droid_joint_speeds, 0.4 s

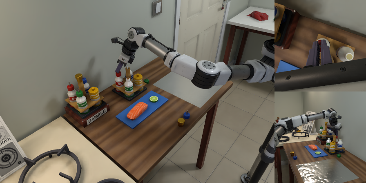R joints -62 98 81 71 -77 -78 143, 888 315 145, 44 22 -87, 44 -90 -1, 6. Torso joints 588. Base. Camera 207 989 735, 50 -61 -62, -79 -61 -5

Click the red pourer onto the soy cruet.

[0.00, -0.02, 0.09, 0.00, -0.01, 0.08, -0.02, 1.00, -0.003, 0.000, 0.000, 0.000]
